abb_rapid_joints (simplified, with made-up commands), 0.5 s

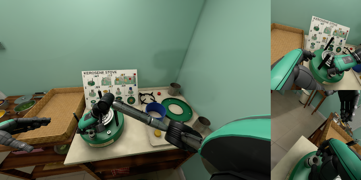R joints 37 17 -48 105 52 -79 -21, 402 68 120, 0 1 -100, 21 98 1, 15, tips 17 25 107, 18 66 109, 6 45 65, -10 42 57, -22 41 52. L joints 0 33 21 122 83 -82 29, 400 219 241, -15 -79 -59, -99 11 10, 96, tips 15 12 123, 21 -106 124, 4 -106 125, -13 -107 122, -28 -104 102. Torso joints 310. Base. Head -23 35. Camera 108 -35 579, 72 -33 -61, -40 -92 2
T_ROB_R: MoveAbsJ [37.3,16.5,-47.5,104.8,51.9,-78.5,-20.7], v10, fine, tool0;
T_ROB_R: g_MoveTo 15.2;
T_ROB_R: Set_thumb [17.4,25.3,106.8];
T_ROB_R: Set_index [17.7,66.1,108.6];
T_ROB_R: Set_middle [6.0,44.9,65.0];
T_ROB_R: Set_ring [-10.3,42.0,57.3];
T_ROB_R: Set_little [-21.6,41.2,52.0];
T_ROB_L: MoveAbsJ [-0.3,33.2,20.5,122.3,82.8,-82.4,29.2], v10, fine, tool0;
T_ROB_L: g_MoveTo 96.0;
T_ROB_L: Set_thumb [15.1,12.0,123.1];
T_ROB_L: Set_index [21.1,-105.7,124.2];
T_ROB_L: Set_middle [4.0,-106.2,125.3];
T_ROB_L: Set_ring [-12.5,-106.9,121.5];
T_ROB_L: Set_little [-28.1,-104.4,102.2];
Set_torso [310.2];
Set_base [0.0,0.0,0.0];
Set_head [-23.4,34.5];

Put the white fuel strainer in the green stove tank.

T_ROB_R: MoveAbsJ [36.1,16.1,-47.8,100.8,53.2,-75.9,-23.8], v50, fine, tool0;
T_ROB_R: g_MoveTo 0.2;
T_ROB_R: Set_thumb [16.7,27.3,105.0];
T_ROB_R: Set_index [18.3,60.3,105.8];
T_ROB_R: Set_middle [6.1,44.9,64.9];
T_ROB_R: Set_ring [-10.5,42.2,57.1];
T_ROB_R: Set_little [-21.2,41.1,51.8];
Set_base [0.1,0.0,0.0];
